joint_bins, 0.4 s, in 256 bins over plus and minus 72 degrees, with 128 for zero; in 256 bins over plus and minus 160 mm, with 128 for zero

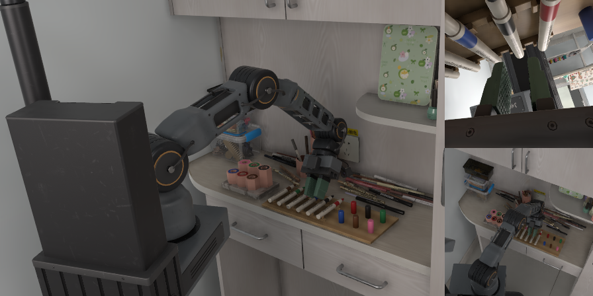R joints 29 67 65 -11 88 2, 446 -250 64, -64 13 -76, -38 -91 16, 23. Torso joints 503. Base. Camera -865 -592 776, 84 39 -38, 37 -92 -11

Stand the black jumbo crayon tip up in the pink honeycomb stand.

128 142 101 128 140 126 62 128 128 128 128
